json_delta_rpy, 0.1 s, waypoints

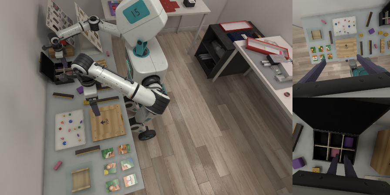R 592 -330 77, 0 1 -100, -4 -100 -1, 22. L 379 275 425, 0 0 -100, 0 -100 0, 128. Base. Camera 320 694 1121, -23 -47 -85, -95 29 10

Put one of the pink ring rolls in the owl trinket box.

{"right": {"position": {"x": -12.4, "y": -6.7, "z": 10.0}, "rotation": {"roll": 0.0, "pitch": 0.1, "yaw": 0.0}, "grip": 0.48}, "left": {"position": {"x": -0.2, "y": -0.1, "z": 0.1}}, "base": {"forward": -0.6, "left": 0.0, "turn_left": 0.0}}
